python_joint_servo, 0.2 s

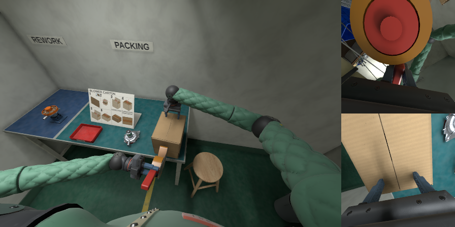R joints 60 22 -75 96 62 -94 79, 737 46 226, 0 0 -100, 17 99 0, 78. L joints 16 65 -67 129 151 -38 -173, 347 98 245, -17 -99 0, 57 -10 81, 22. Torso joints 916. Base. Head 5 46. Camera 142 11 876, 69 6 -72, 8 -100 0
right.servo_j([1.045, 0.383, -1.317, 1.672, 1.085, -1.648, 1.374])
right.gripper.move(0.078)
left.servo_j([0.282, 1.132, -1.168, 2.244, 2.634, -0.659, -3.011])
left.gripper.move(0.022)
torso.move(0.916)
base.move(0.000, 0.000, 0.000)
head.move(0.082, 0.799)

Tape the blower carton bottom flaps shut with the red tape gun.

right.servo_j([1.041, 0.383, -1.320, 1.668, 1.081, -1.644, 1.372])
right.gripper.move(0.080)
left.servo_j([0.178, 1.089, -1.055, 2.207, 2.556, -0.692, -2.998])
left.gripper.move(0.000)
